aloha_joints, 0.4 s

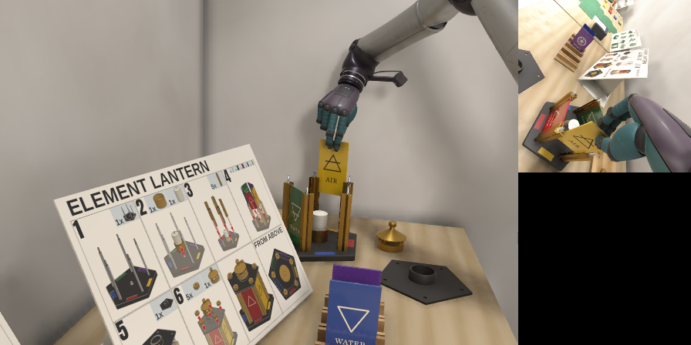R joints 35 43 -21 71 49 92 -141, 491 -292 1030, 18 0 -98, 24 97 4, 0, tips 16 40 124, 23 54 125, 7 53 125, -10 42 56, -22 42 51. Torso joints 685. Base. Camera 432 821 1255, 20 -94 -26, -98 -21 3
[0.604, 0.746, -0.365, 1.237, 0.864, 1.597, -2.466, 0.00, 0.016, 0.040, 0.124, 0.023, 0.054, 0.125, 0.007, 0.053, 0.125, -0.010, 0.042, 0.056, -0.022, 0.042, 0.051, 0.685, 0.000, 0.000, 0.000]

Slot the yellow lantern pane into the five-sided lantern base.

[0.607, 0.842, -0.361, 1.289, 0.897, 1.503, -2.565, 0.00, 0.016, 0.050, 0.121, 0.023, 0.050, 0.123, 0.006, 0.048, 0.122, -0.011, 0.042, 0.056, -0.022, 0.042, 0.051, 0.684, 0.000, 0.000, 0.000]
